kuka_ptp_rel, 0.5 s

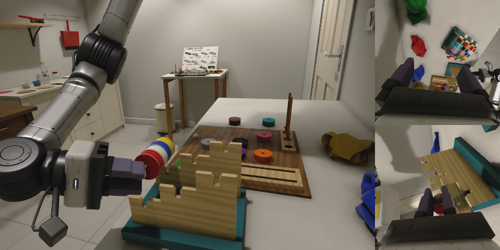R joints 16 26 -28 65 102 -100 159, 373 -192 144, -47 84 -26, 9 -24 -97, 20. L joints 56 15 -41 79 45 -115 39, 606 135 401, 0 0 -100, 0 -100 0, 94. Torso joints 587. Base. Camera 654 6 356, -88 -31 -35, -32 95 -6

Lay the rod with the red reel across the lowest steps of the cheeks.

R: PTP_REL {A1 2.39, A2 -2.13, A3 -0.71, A4 -8.59, A5 -0.37, A6 -1.29, A7 -2.41}
R: GRIP(0.0)
